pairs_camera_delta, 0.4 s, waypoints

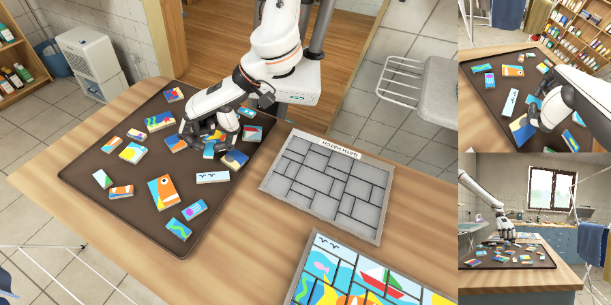R -50 -5 626, -2 75 66, -100 -7 6, 8, tips 25 47 154, 25 87 156, 9 64 89, -15 60 80, -31 59 73. Base. Camera 526, 0 -63 -78

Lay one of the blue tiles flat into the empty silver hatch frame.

position x=+62 y=+17 z=-18 rotation rx=+0.0 ry=-18.4 rz=-23.7 grip=-8 thumb thumb_x=+1 thumb_y=+8 thumb_z=-3 index index_x=+1 index_y=-8 index_z=-3 middle middle_x=+0 middle_y=+0 middle_z=+0 ring ring_x=+0 ring_y=+1 ring_z=+0 little little_x=+1 little_y=+0 little_z=+0
